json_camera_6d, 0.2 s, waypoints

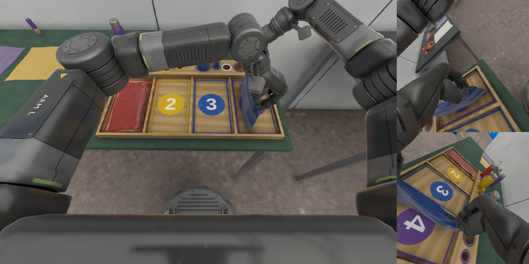R 186 -250 572, 0 47 89, -100 -1 1, 0, tips 17 34 123, 24 46 124, 5 41 122, -10 43 56, -22 42 51. L 197 -84 470, 0 46 89, -100 -2 1, 0, tips 16 -38 123, 22 -50 125, 6 -43 124, -10 -43 56, -22 -42 51. Base. Head 0 57. Camera 1314, 0 -47 -88
{"right": {"position": [0.186, -0.250, 0.572], "rotation": [-0.017, 0.885, -0.465, -1.000, -0.014, 0.010], "gripper": 0.000, "thumb": [0.017, 0.034, 0.123], "index": [0.024, 0.046, 0.124], "middle": [0.005, 0.041, 0.122], "ring": [-0.010, 0.043, 0.056], "little": [-0.022, 0.042, 0.051]}, "left": {"position": [0.197, -0.084, 0.470], "rotation": [-0.019, 0.887, -0.462, -1.000, -0.016, 0.010], "gripper": 0.000, "thumb": [0.016, -0.038, 0.123], "index": [0.022, -0.050, 0.125], "middle": [0.006, -0.043, 0.124], "ring": [-0.010, -0.043, 0.056], "little": [-0.022, -0.042, 0.051]}, "base": [0.000, 0.000, 0.000], "head": [0.000, 1.001]}

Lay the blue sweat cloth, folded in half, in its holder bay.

{"right": {"position": [0.179, -0.249, 0.573], "rotation": [-0.017, 0.885, -0.465, -1.000, -0.014, 0.010], "gripper": 0.000, "thumb": [0.019, 0.061, 0.111], "index": [0.018, 0.033, 0.118], "middle": [0.004, 0.033, 0.117], "ring": [-0.010, 0.044, 0.056], "little": [-0.021, 0.041, 0.052]}, "left": {"position": [0.190, -0.084, 0.470], "rotation": [-0.018, 0.887, -0.462, -1.000, -0.015, 0.009], "gripper": 0.000, "thumb": [0.018, -0.064, 0.111], "index": [0.020, -0.037, 0.119], "middle": [0.005, -0.033, 0.117], "ring": [-0.010, -0.043, 0.056], "little": [-0.021, -0.041, 0.052]}, "base": [0.000, 0.000, 0.000], "head": [-0.001, 1.001]}
